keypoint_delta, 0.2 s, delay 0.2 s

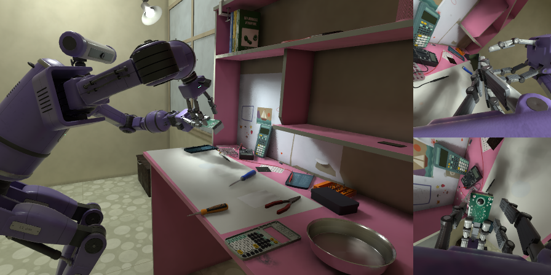R 5 130 1047, 42 87 27, -68 50 -54, 72. L -12 172 1109, 60 -5 -80, -42 -87 -27, 0. Camera 328, 0 21 98, 100 -2 0

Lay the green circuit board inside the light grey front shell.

R502503502497502499504497502 L500500500
